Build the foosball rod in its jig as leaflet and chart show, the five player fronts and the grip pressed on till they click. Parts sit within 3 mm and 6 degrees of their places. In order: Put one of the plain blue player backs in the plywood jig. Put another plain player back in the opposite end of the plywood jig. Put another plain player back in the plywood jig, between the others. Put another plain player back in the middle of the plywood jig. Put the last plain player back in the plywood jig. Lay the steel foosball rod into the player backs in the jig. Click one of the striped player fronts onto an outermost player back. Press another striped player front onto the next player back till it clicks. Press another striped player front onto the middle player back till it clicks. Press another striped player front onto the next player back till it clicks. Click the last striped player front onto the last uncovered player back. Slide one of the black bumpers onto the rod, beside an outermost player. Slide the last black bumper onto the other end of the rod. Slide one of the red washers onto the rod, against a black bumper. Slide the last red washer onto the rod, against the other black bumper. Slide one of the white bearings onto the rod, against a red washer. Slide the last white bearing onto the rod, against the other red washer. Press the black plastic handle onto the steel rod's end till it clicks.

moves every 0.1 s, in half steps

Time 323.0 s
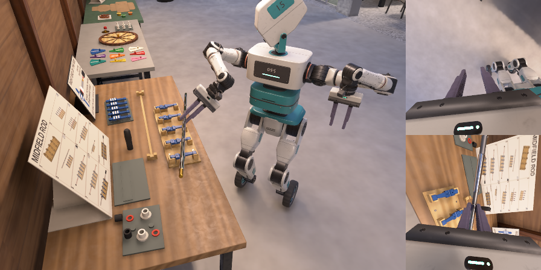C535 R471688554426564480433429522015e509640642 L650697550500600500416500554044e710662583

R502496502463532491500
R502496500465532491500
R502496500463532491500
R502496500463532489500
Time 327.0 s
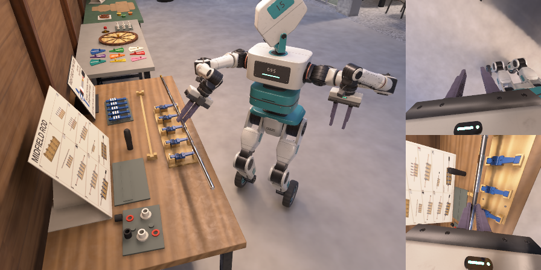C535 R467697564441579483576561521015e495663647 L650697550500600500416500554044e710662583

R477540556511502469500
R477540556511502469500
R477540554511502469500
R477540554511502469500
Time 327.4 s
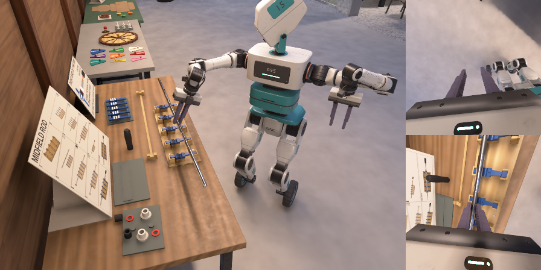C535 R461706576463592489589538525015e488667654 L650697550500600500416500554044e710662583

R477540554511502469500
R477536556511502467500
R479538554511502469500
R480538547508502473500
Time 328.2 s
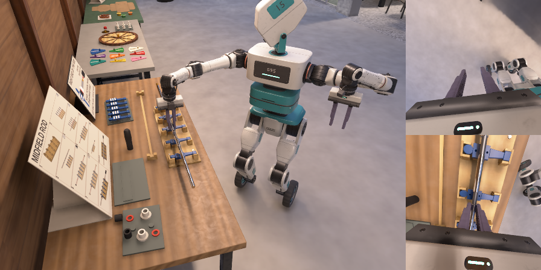C535 R454725593499600500597501526015e484674660 L650697550500600500416500554044e710662583

R500500502500500500500
hold
hold
R502496502502500500500
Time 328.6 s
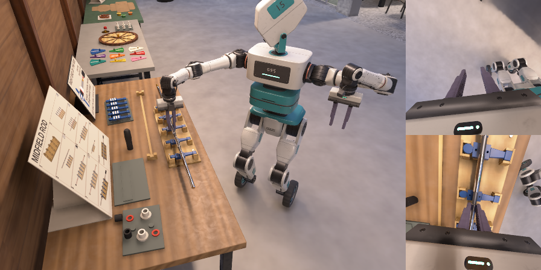C535 R454726593500600500597500526015e483674661 L650697550500600500416500554044e710662583

hold
hold
R500494500
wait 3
R502500500502500500500
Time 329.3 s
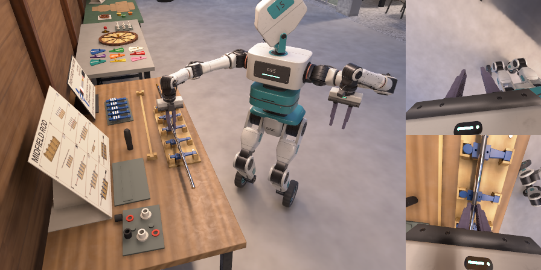C535 R454726593500600500597500526015e484674660 L650697550500600500416500554044e710662583

R502504500504500500500
R500510502
R500512500
R500512500
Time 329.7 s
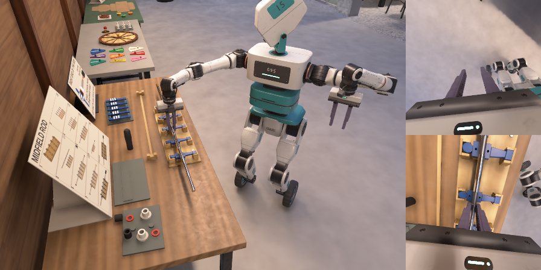C535 R454729593500600501597500526015e484675660 L650697550500600500416500554044e710662583

R502510500502500500500
R502506502
R502504502
R500502502
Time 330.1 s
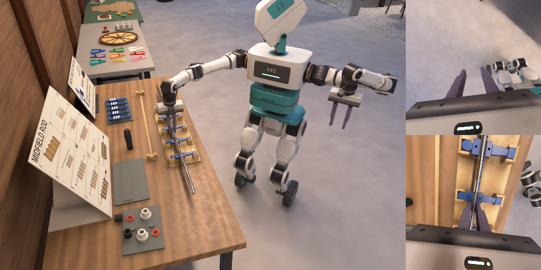C535 R454731593500600502597500526015e484677660 L650697550500600500416500554044e710662583

R500502502
R502500500
R502500498
hold
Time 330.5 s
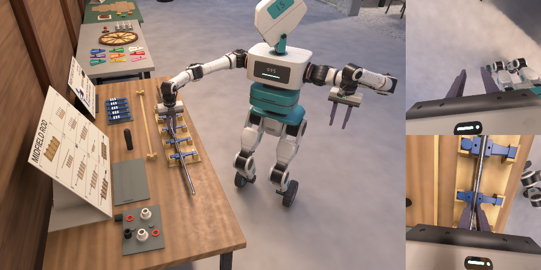C535 R454732593500600502597500526015e484677659 L650697550500600500416500554044e710662583

R500500500
hold
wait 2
R500504500498500500515
hold
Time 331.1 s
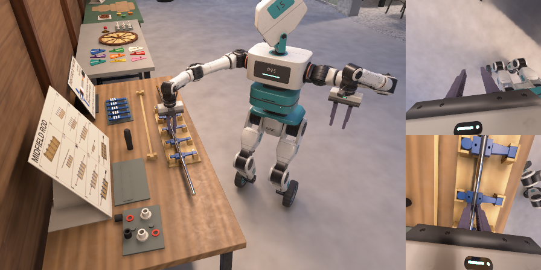C535 R454732593500600502597500526015e484677660 L650697550500600500416500554044e710662583

hold
hold
hold
hold
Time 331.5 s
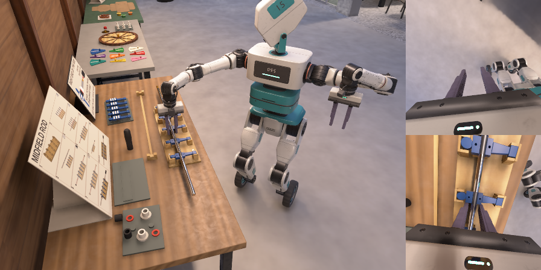C535 R454733593500600502597500526030e484677660 L650697550500600500416500554044e710662583

hold
hold
R500468500
R500438502
R502430500
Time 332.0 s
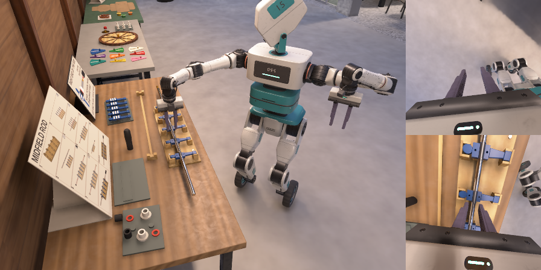C535 R454724593500600501597500526030e484674659 L650697550500600500416500554044e710662583

R500440500
R500464500
hold
hold
hold
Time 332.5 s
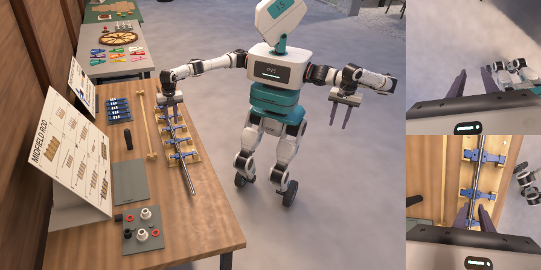C535 R454718593500600502597500526030e485670658 L650697550500600500416500554044e710662583

B501500497
B503500487
B506500472
R496502502 B508500458
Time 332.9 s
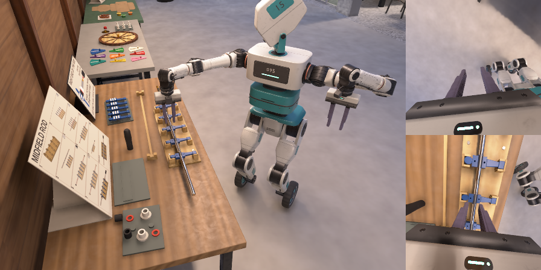C535 R450718599500600502598500522030e484670662 L644697548500600500418500557044e705662577

L496500500 B511499446
R498500502 B513499438
R498500502 B514499432
R500500502 B514499429
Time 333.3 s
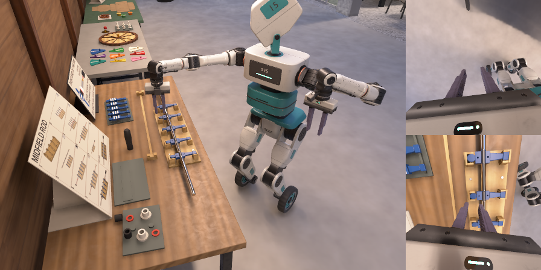C535 R434718626500600502600500503030e480670682 L616697539500600500430500571044e681662557

L500498500 B514499430
B513499434
L500500500 B511499440
B510500450
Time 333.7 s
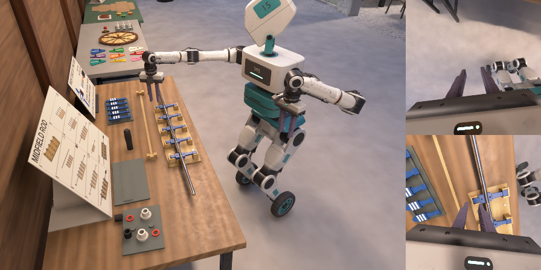C535 R424718658500600501598500482030e480670704 L583697536500600500446500584044e651662540

L502500499500500500500 B508500462
R501500497 B505500475
R501500497 L502500499 B502500489
R501498497 L504500500 B506500498
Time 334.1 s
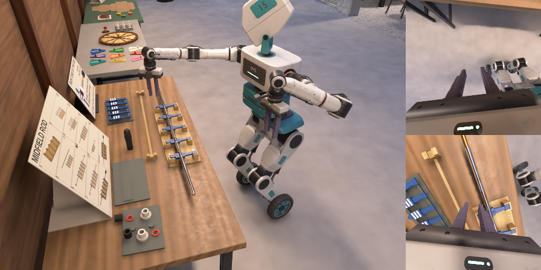C535 R422718672501600501597500474030e481670712 L570697537501600500453500588044e638662535

B516500501
B529500501
B540500500
B550500500
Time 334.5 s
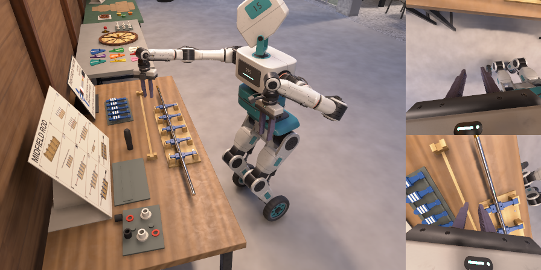C535 R412718665500600501597500475030e471670706 L561697531500600500453500588044e629662530

B557500500
B561500500
R499502498 L498500501 B562500500
B561500500
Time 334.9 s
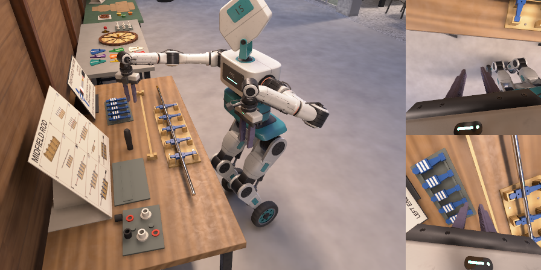C535 R388718653501600501597500475030e447670693 L538697519500600500453500588044e605662517

B558500500
B552500500
B544500500
B534500500
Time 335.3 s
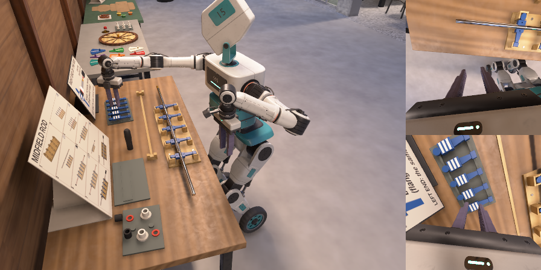C535 R367718642501600502597500475030e427670682 L517697507501600500453500588044e584662506

B522500500
B509500500
hold
hold
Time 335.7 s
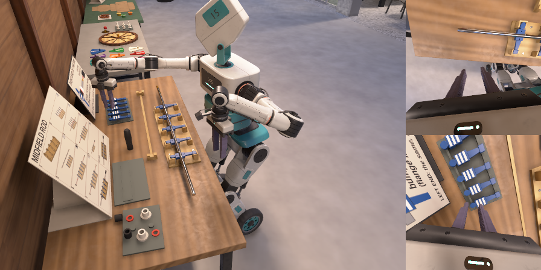C535 R362718639501600502597500475030e421670679 L512697505501600500453500588044e579662503

hold
hold
hold
hold
E506500
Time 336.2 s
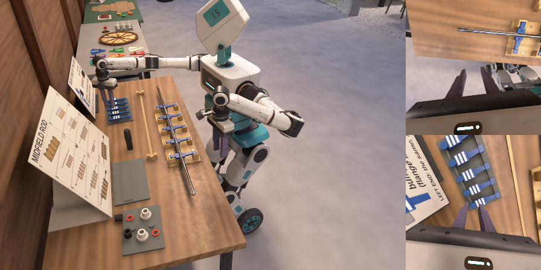C535 R362718639501600501597500475030e422670680 L512697505500600500453500588044e579662503

E527500
E559500
E589500
E605500
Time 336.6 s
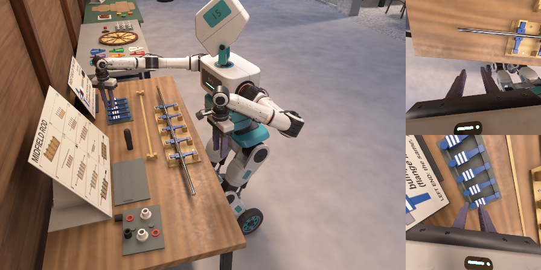C535 R362718639501600501597500475030e422670680 L512697505500600500453500588044e579662503

E602500
E579500
E546500
hold
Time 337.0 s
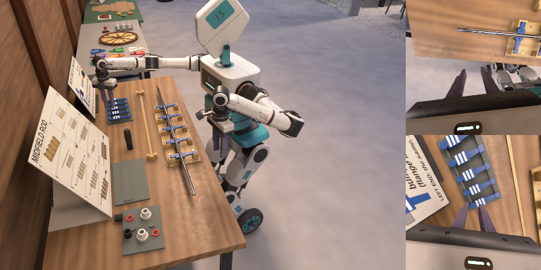C535 R362718639501600501597500475030e422670680 L512697505500600500453500588044e579662503

hold
hold
hold
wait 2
R498500510500488500500
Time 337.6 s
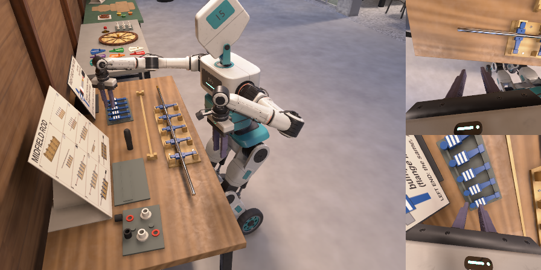C535 R362718639501600501597500475030e422670680 L512697505500600500453500588044e579662503

R497500520500476500500
R495500528500470500500
R495500530500464500513
R495500530498462500500
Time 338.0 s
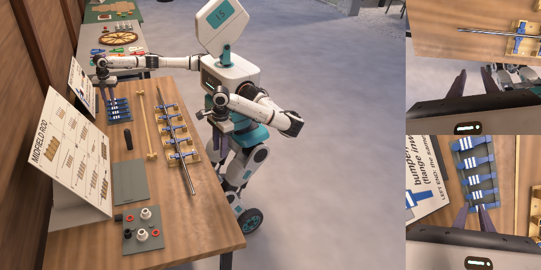C535 R361718644500600502600500497030e421670684 L512697505500600500453500588044e579662503

R495502530498462498500
R495502532500464498500
R495500532500464500500
R495498532500462500500
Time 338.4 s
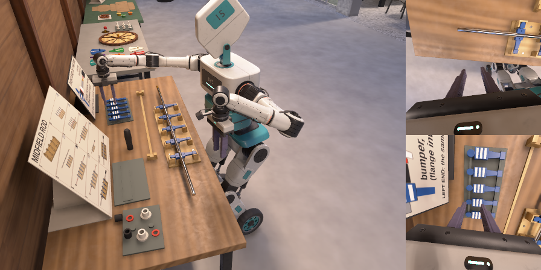C535 R360718651501600501597499526043e422670689 L512697505500600500453500588044e579662503

R495500532500462500500
R495500530500464500500
R495500530500464500500
R495500530498462500500
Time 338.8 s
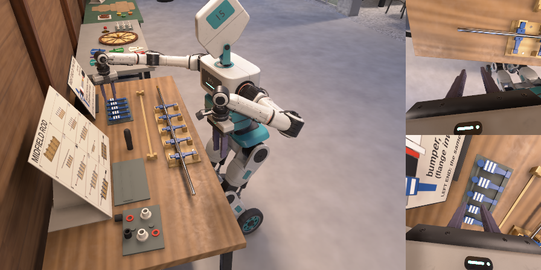C535 R359718658500600501585499552043e422670693 L512697505500600500453500588044e579662503

R495500532498462500500
R495500532500464500500
R493500531500464500500
R495500530500464500500
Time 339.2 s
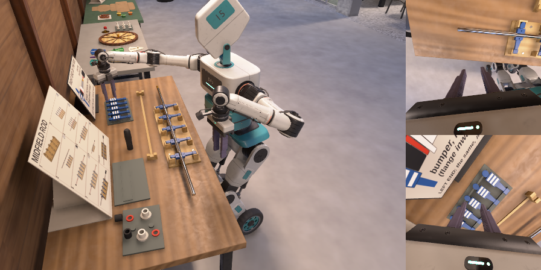C535 R358718665501600500567499574043e423670697 L512697505500600500453500588044e579662503

R495502530500464500500
R495502532500462500500
R495500532500462500500
R495500532500464502500
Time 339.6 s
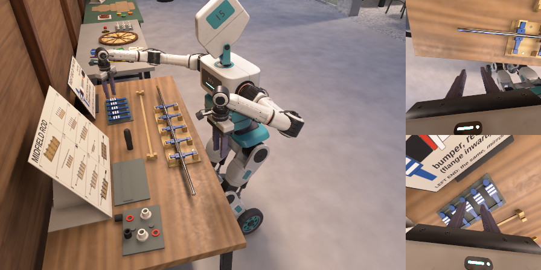C535 R357718672501600500543500590043e423669700 L512697505500600500453500588044e579662503

R495500532500464502500
R495500530500462500500
R493500529500462500500
R493500531500464500500
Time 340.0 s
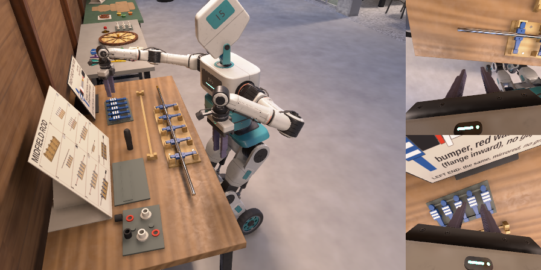C535 R355718678500600500515500599043e424669703 L512697505500600500453500588044e579662503

R495500532500464500500
R495500532500462500500
R495502530500462500500
R495506530500464500500
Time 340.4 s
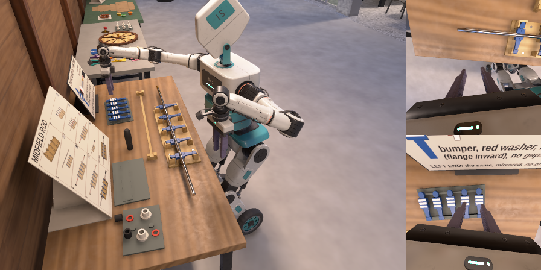C535 R354719685500600500486500599043e425668704 L512697505500600500453500588044e579662503

R495512528500466500500
R497530520500478500500
R498544510500490502500
R500532502500496502500
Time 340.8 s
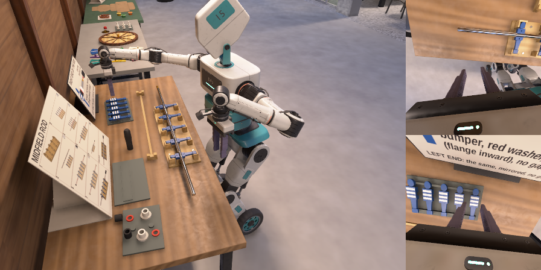C535 R353725690500600500469500595043e425671707 L512697505500600500453500588044e579662503

hold
hold
hold
hold
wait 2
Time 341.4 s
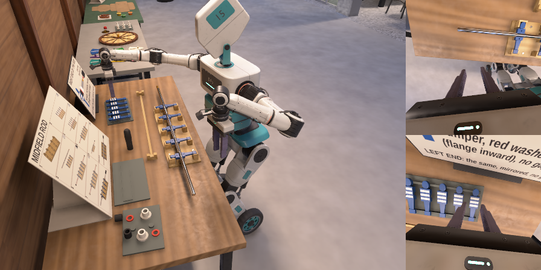C535 R353726690500600499469500595043e426672708 L512697505500600500453500588044e579662503

R498510502500500498500
R497522504500502498500
R498530502
R498530502
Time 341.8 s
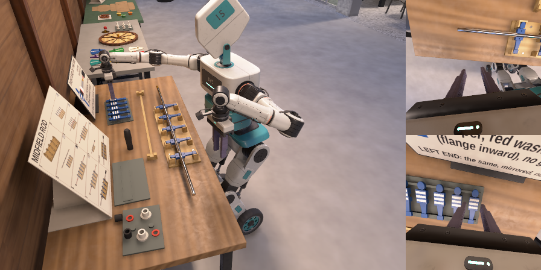C535 R353731690500600500469500595043e425673707 L512697505500600500453500588044e579662503

R500524500
R500518500
R500510500
R500506500
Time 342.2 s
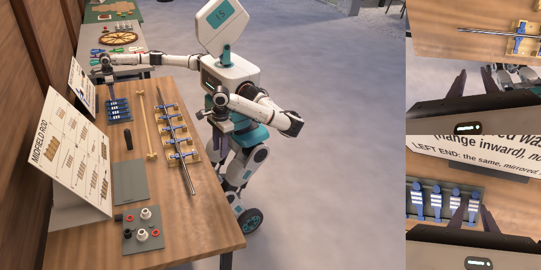C535 R353734690500600500470501595043e425675707 L512697505500600500453500588044e579662503

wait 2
R500500500500500500460
R500500500500500500460
R500500500500500500460
hold
